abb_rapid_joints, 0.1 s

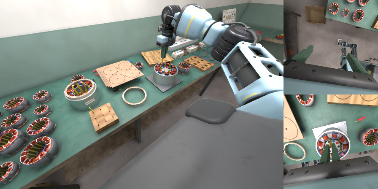R joints 130 54 -92 57 -88 98 4, 595 -514 171, 1 0 -100, -1 -100 0, 8. L joints 53 127 14 104 138 -114 21, 279 432 434, 0 0 -100, 0 -100 0, 110. Torso joints 363. Base. Head -36 48. Camera 193 -46 463, 54 -39 -74, -59 -81 0
T_ROB_R: MoveAbsJ [130.5,53.9,-92.1,57.4,-88.1,98.2,4.3], vmax, fine, tool0;
T_ROB_R: g_MoveTo 8.1;
T_ROB_L: MoveAbsJ [53.1,127.4,14.0,103.8,137.5,-113.8,21.2], vmax, fine, tool0;
T_ROB_L: g_MoveTo 110.0;
Set_torso [363.2];
Set_base [0.0,0.0,0.0];
Set_head [-36.0,48.0];

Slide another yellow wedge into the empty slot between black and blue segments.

T_ROB_R: MoveAbsJ [130.0,53.9,-92.1,57.5,-88.1,97.8,4.4], vmax, fine, tool0;
T_ROB_R: g_MoveTo 7.1;
Set_base [0.0,-0.1,0.0];
